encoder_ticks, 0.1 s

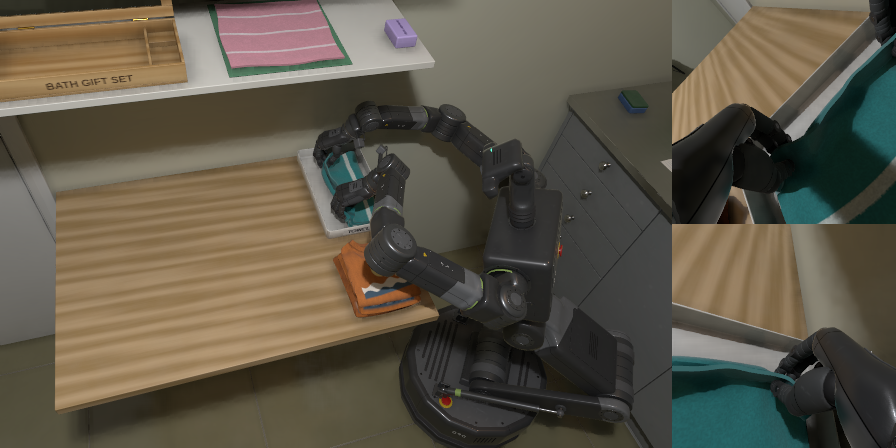R joints 111 33 -74 78 -108 71 -150, 711 -140 41, 1 6 -100, 96 28 3, 1, tips 19 43 123, 20 61 126, 5 56 125, -13 52 122, -28 53 109. L joints 135 13 -102 97 76 -89 107, 589 10 41, 4 -3 -100, -92 -40 -3, 2, tips 13 -41 123, 23 -58 125, 4 -58 126, -13 -53 122, -28 -53 109. Torso joints 85. Base. Camera 342 1040 1244, 16 -62 -77, -93 -36 9
3315,2425,1201,2939,817,2856,346,1,19,43,123,20,61,126,5,56,125,-13,52,122,-28,53,109,3584,2200,882,3149,2909,1036,3261,2,13,-41,123,23,-58,125,4,-58,126,-13,-53,122,-28,-53,109,85,0,0,2048

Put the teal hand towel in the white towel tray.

3315,2409,1194,2916,815,2858,338,0,19,67,110,20,39,118,5,49,122,-13,51,122,-28,53,109,3574,2209,881,3143,2909,1044,3252,0,18,-67,110,20,-41,118,4,-48,121,-13,-51,121,-28,-53,109,85,0,0,2048
